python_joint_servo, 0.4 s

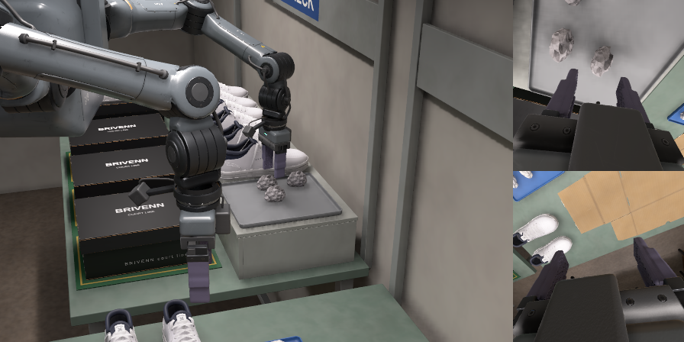R joints 2 117 -13 122 -66 17 122, 331 -489 435, 0 0 -100, 0 -100 0, 94. L joints 84 51 -108 90 -67 -4 155, 488 337 236, 0 0 -100, 44 -90 0, 56. Torso joints 681. Base. Camera 391 -1358 1004, 3 91 -42, 100 -3 0
right.servo_j([0.032, 2.042, -0.232, 2.125, -1.156, 0.298, 2.125])
right.gripper.move(0.094)
left.servo_j([1.464, 0.883, -1.887, 1.574, -1.175, -0.064, 2.712])
left.gripper.move(0.056)
torso.move(0.681)
base.move(0.000, 0.000, 0.000)

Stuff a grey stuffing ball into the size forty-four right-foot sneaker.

right.servo_j([0.031, 2.039, -0.234, 2.124, -1.154, 0.295, 2.124])
left.servo_j([1.433, 0.861, -1.909, 1.539, -1.122, -0.072, 2.698])
torso.move(0.683)
